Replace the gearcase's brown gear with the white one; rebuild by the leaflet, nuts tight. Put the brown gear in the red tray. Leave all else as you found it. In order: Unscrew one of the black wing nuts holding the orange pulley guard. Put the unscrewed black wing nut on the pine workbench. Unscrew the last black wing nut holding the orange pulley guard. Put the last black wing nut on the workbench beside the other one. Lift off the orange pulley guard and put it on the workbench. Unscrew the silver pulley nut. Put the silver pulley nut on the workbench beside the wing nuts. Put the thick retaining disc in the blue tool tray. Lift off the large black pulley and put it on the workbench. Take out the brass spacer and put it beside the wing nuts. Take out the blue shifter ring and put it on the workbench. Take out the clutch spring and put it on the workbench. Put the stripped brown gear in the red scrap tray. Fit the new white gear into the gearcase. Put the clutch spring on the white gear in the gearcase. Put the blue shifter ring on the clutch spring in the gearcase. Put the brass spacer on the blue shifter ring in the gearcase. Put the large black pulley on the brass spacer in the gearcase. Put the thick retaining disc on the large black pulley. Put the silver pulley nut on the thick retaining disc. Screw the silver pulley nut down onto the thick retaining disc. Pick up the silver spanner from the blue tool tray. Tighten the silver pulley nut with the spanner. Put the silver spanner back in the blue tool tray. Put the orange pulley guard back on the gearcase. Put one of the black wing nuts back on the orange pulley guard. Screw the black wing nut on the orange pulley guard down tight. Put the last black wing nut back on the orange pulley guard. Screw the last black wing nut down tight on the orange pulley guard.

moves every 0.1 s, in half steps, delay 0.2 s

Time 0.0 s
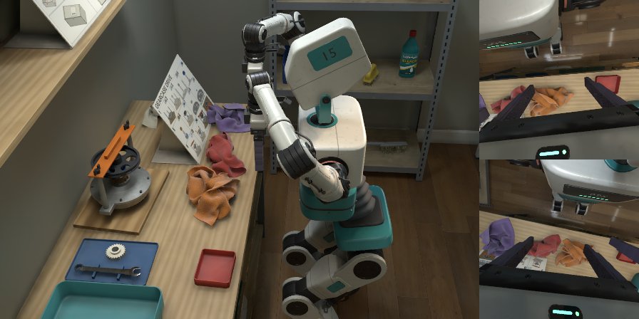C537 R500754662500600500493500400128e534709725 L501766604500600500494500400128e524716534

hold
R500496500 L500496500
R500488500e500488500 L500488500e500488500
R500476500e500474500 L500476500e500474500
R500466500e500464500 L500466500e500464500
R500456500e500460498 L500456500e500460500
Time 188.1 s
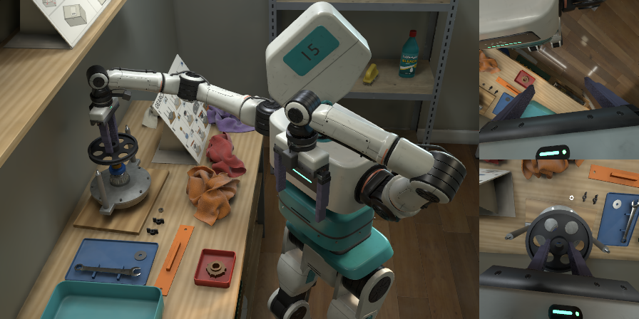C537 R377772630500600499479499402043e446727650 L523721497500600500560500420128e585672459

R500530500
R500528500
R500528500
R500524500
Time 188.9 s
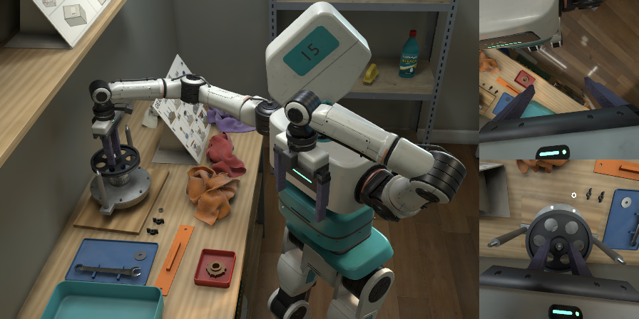C537 R377785631500600500479500402043e448730652 L523721497500600500560500420128e585672459

R500502500500500500500
R500502500500500500515
hold
hold
hold
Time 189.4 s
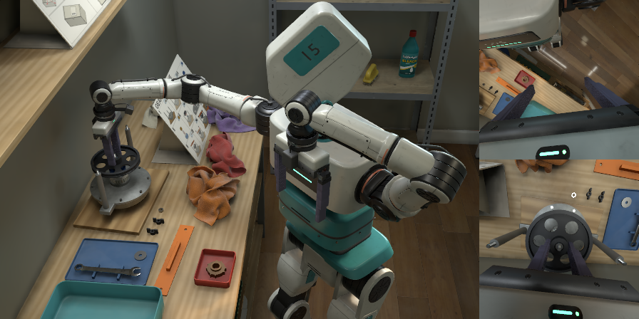C537 R377785631500600500479500402043e448730652 L523722496500600500560500420128e585672459

hold
hold
R500496500
R500478500
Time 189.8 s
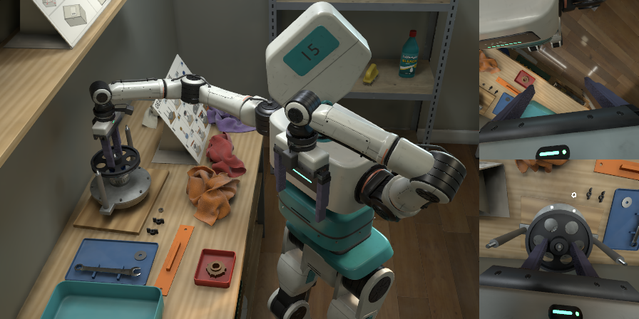C537 R377785631500600500479500402058e448730652 L523722496500600500560500420128e585672459

R500456498500500500496
R504442488
R510440476
R515460456
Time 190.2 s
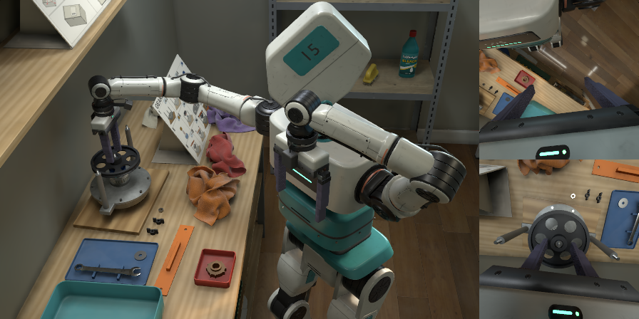C537 R377777630500600500479500402058e447729651 L523721497500600500560500420128e585672459

R523488438
R527514423e500496496
R530528415e494502494
R532534409e492510488
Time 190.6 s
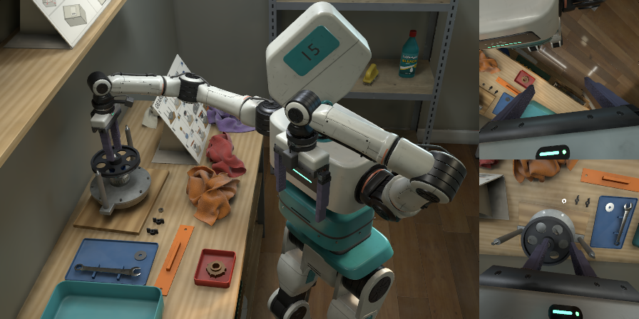C537 R382773617500600501479501402054e446728649 L523722496500600500560500420128e585672459

R532538409e490510484
R530540417e490506482
R527544425e488510482
R525554430
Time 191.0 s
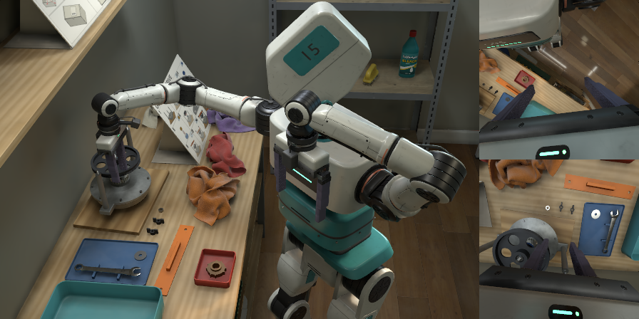C537 R388781598500600501479501402054e443729646 L523722496500600500560500420128e585672459

R525566432
R525572432498502500500
R525572432
R525572432
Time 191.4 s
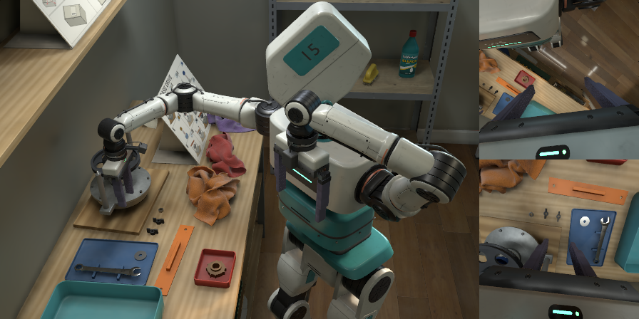C537 R394795582500600500479500402054e440733641 L523722497500600500560500420128e585672459

R525570430
R525570434
R523566440e487520458
R517550452
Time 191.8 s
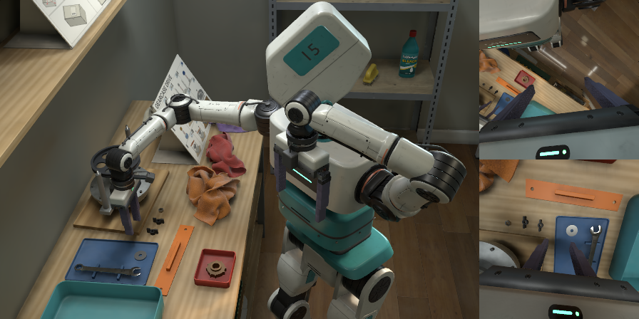C537 R399811567500600500478500402054e437739632 L523722496500600500560500420128e585672459

R509532468
R506516484
hold
hold
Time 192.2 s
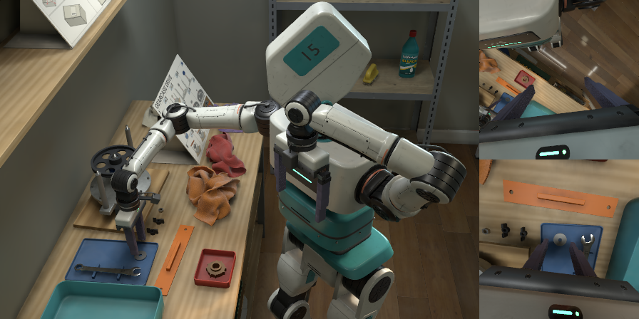C537 R402819559500600500478500402054e436742626 L523721496500600500560500420128e585672459

hold
hold
R500514500
R498530500
R498538502
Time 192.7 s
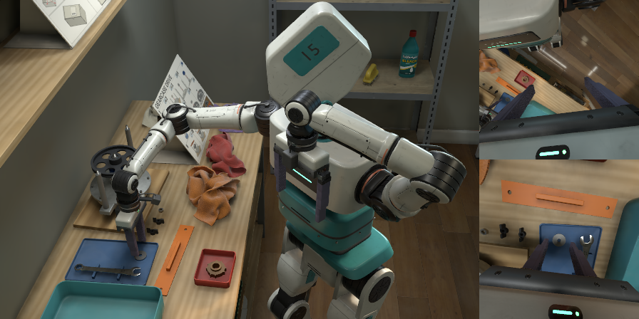C537 R402820559500600500478500402054e436742626 L523721497500600500560500420128e585672459

R498538502
R500532500500500500500
R500522498
R500510500
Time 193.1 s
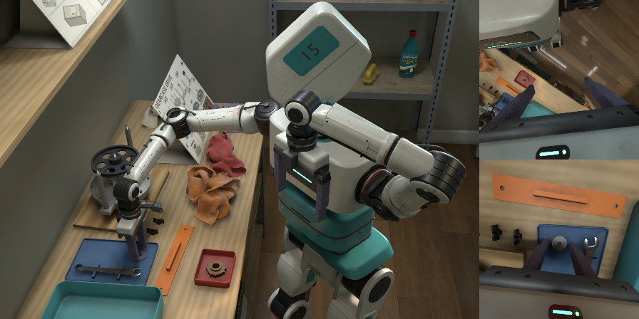C537 R402828559500600500478500402054e436746625 L523721497500600500560500420128e585672459

hold
hold
R500502500500500500475
hold
hold
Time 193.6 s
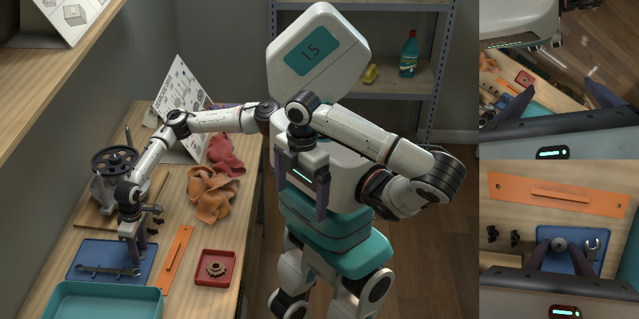C537 R402829559500600500478500402054e436746624 L523722496500600500560500420128e585672459

hold
hold
hold
hold
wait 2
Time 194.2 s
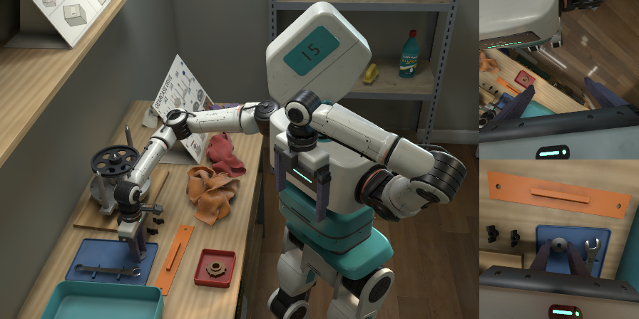C537 R402829559500600500478500402039e436746624 L523722497500600500560500420128e585672459

hold
R500478502
R498456508
R491438526
R483432546
R477428560
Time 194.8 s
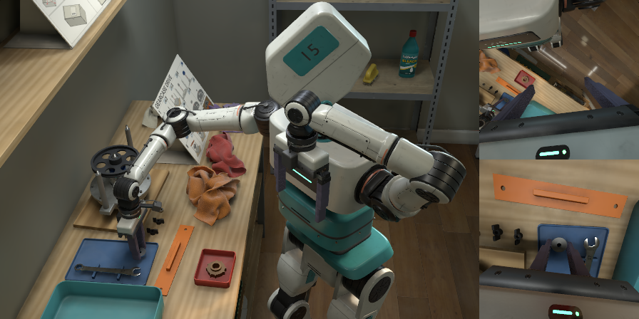C537 R402823561500600500478500402039e436743628 L523722496500600500560500420128e585672459

R475428568e513462546
R475426570e515464544
R475426568
R475426568
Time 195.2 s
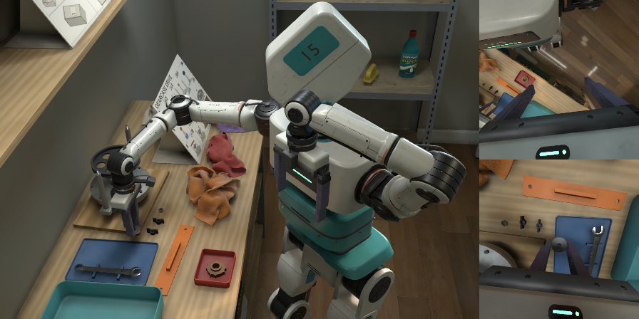C537 R396807574500600499478499402039e439736638 L523722497500600500560500420128e585672459

R475426570
R475426570
R475430568
R473446573
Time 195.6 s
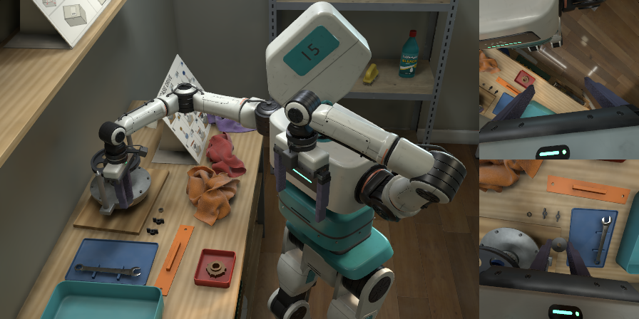C537 R391790590500600499478499402039e443731645 L523722496500600500560500420128e585672459

R471462577
R470470587
R468474593
R468480595
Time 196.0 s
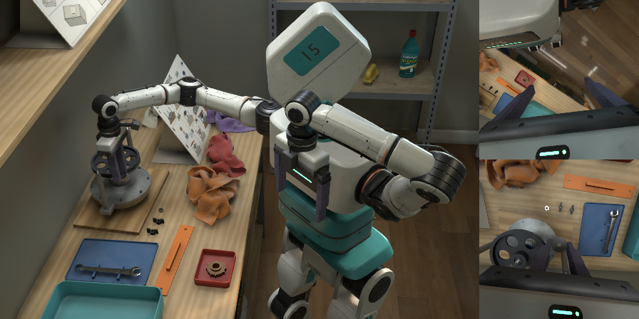C537 R385779606500600499478499402039e445729649 L523722496500600500560500420128e585672459

R468484589
R475490568
R483494546
R490496522
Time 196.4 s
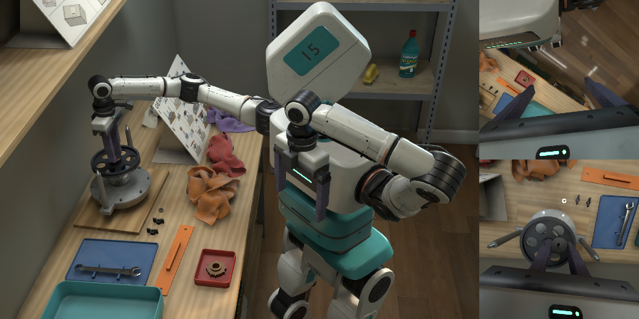C537 R378775626501600499478499402039e446728650 L523721497500600500560500420128e585672459

R496498506
hold
hold
hold
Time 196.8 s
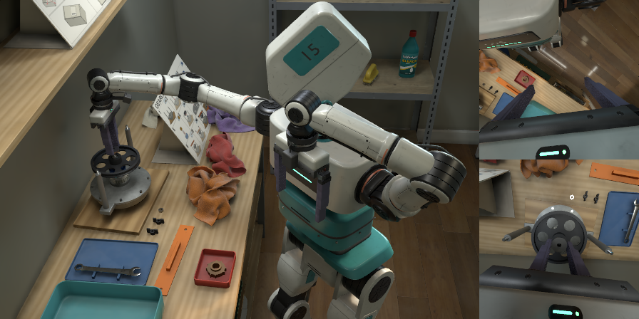C537 R377774631500600500478500402039e446728650 L523721496500600500560500420128e585672459

R500508500
R500514500
R500516500
R500516500
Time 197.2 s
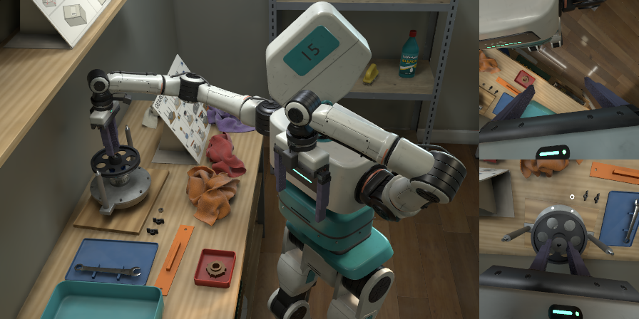C537 R377776631500600500478500402039e446729651 L523721496500600500560500420128e585672459

R500516500
R500516500
R500516500
R500514500
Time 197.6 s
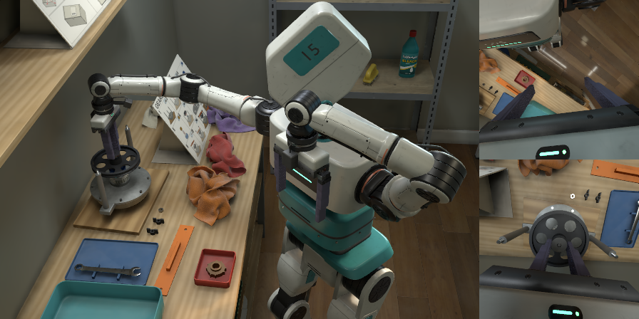C537 R377780631500600500478500402039e447730651 L523722497500600500560500420128e585672459

R500508500
hold
hold
R500504500500500500515
hold
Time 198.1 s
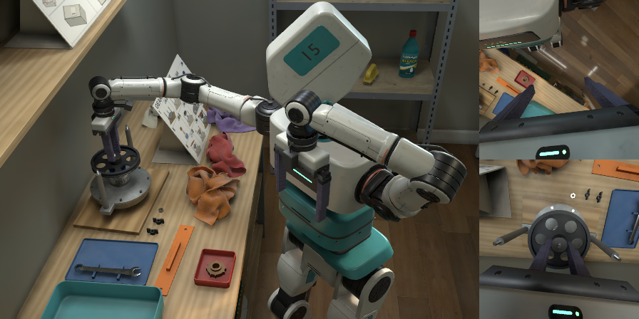C537 R377781631500600500478500402039e447730652 L523722496500600500560500420128e585672459

hold
hold
R500496500
R500474500
R502454498500500500474e496484492
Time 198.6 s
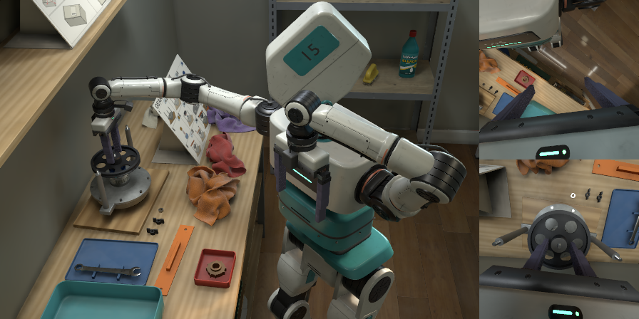C537 R377782631500600500478500402054e447730652 L523722497500600500560500420128e585672459

R516444492e502480500
R534448483
R552474475
R563504469
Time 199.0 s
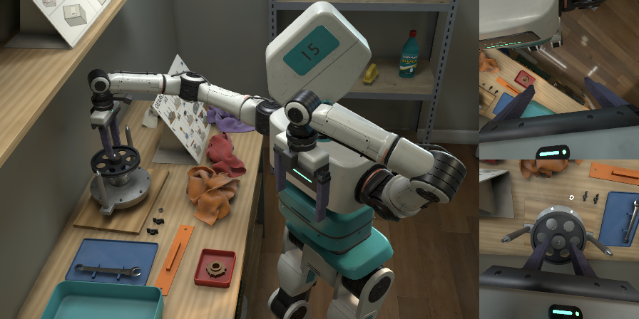C537 R379772629500600500478500402053e448727652 L523722496500600500560500420128e585673459

R573532467
R581550462
R583554460
R577556462
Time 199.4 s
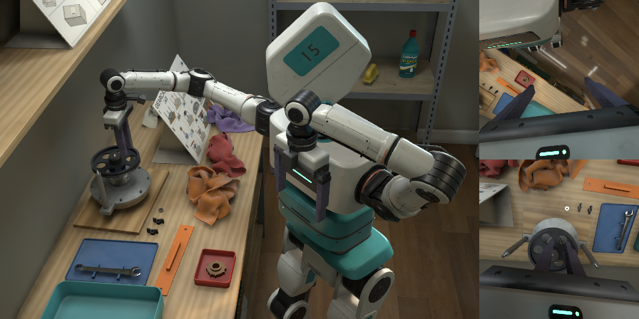C537 R393774622499600501478500402028e456729662 L523721497500600500560500420128e585672459

R557566471498498496500
R536578481
R522592488498500498500
R516602492
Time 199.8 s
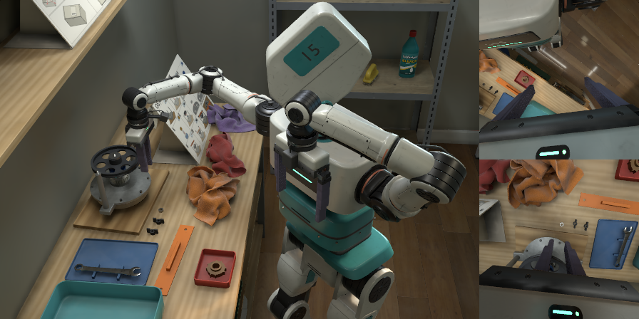C537 R408788616500600501479501402028e462731667 L523721496500600500560500420128e585672459

R514602494
R512596494
R508576496
R504550500
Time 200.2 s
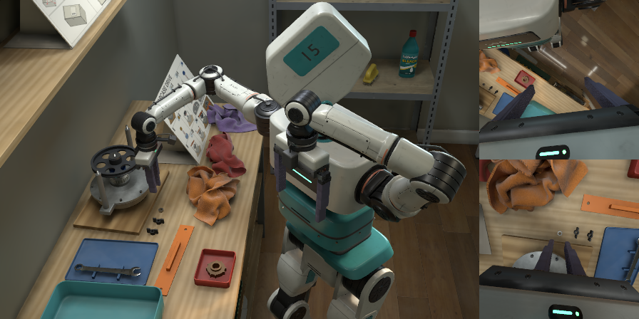C537 R411810614500600500479500402028e462731667 L523721497500600500560500420128e585672459

R500524500
hold
R500500500
hold
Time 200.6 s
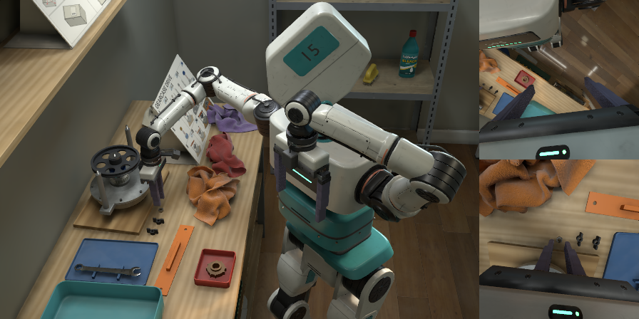C537 R412819613500600500479500402028e461732666 L523721497500600500560500420128e585672459

hold
R500514500
R500530500
R500538500500498500500
R502538500
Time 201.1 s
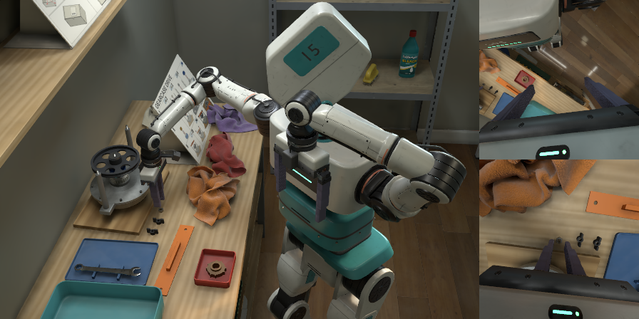C537 R412822613500600500479500402028e461732666 L523721496500600500560500420128e585672459

R502532500
R500522500
R498510500
R500504500
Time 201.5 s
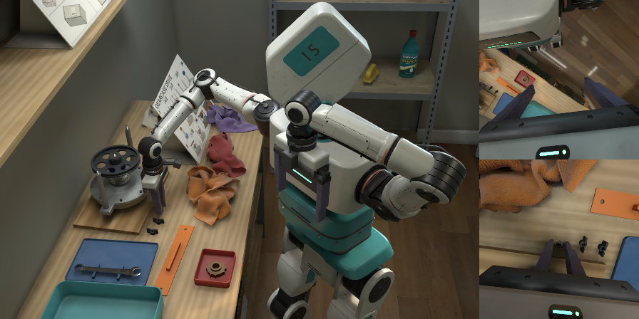C537 R412829613500600500480500402028e459733665 L523721497500600500560500420128e585672459

hold
R502500500500500500485
hold
hold
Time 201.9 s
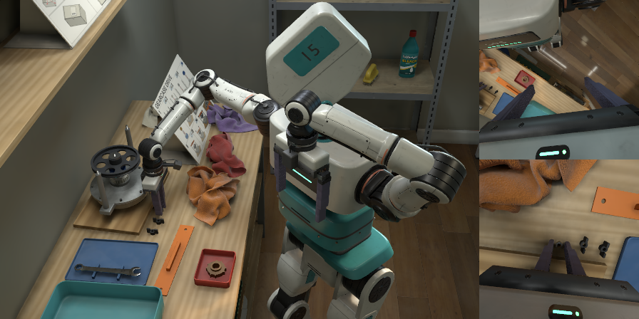C537 R412830613500600500480500402028e459733665 L523721496500600500560500420128e585672459

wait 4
R500500500500500500495
hold
hold
R500476500
R500452500
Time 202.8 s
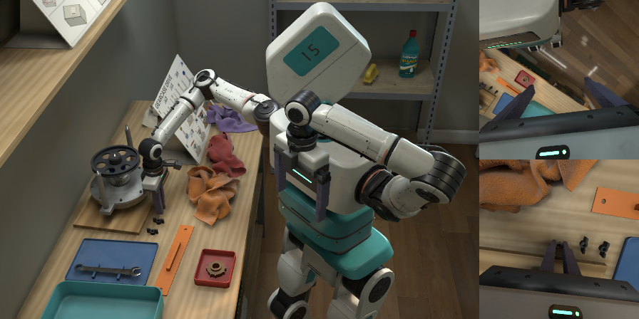C537 R412830613500600500480500402016e459733665 L523722497500600500560500420128e585672459

R498438500
R500434500
R498430500500496500500
R496426502500492500500
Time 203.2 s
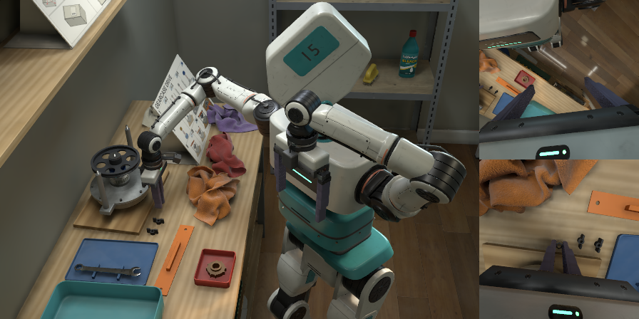C537 R412819614500600500480500402016e462731667 L523721497500600500560500420128e585672459

R494416502500484498500
R492406504502476498500
R488400506502466500500
R482404508500454500500
